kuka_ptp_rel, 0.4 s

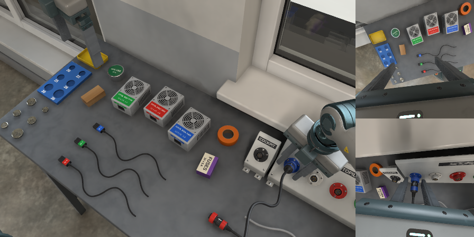R joints 88 21 -93 82 -84 76 -116, 673 -23 82, -1 22 -98, -7 -97 -21, 42. L joints -16 118 20 107 116 -84 24, 481 505 282, 0 0 -100, 0 -100 0, 128. Torso joints 636. Base. Camera 233 -140 858, 37 45 -81, 71 -70 -6

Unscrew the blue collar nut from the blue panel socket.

R: PTP_REL {A1 -4.42, A2 6.28, A3 3.96, A4 4.77, A5 0.84, A6 -9.61, A7 9.10}
